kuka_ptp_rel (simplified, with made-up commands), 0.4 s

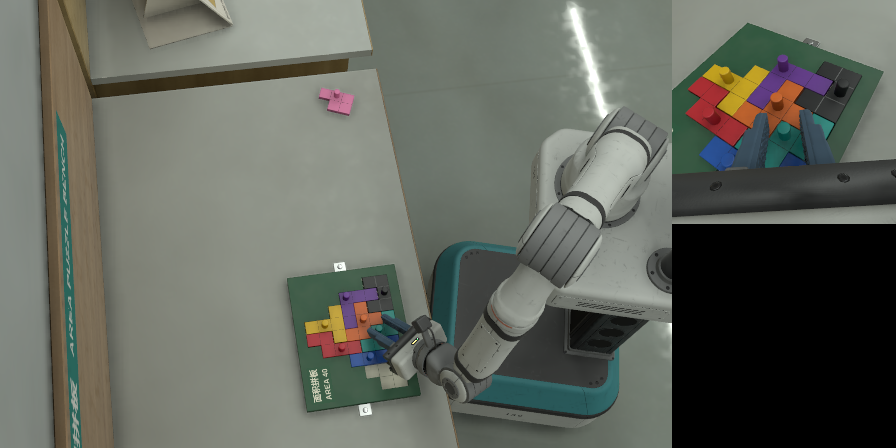R joints -61 54 113 107 -58 165, 433 296 41, 65 -50 -57, -61 -79 0, 28. Torso joints 588. Base. Camera 540 853 1676, 0 -42 -91, -99 -13 6

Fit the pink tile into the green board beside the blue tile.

PTP_REL {A1 6.83, A2 -4.84, A3 7.14, A4 -3.72, A5 0.58, A6 -1.64}
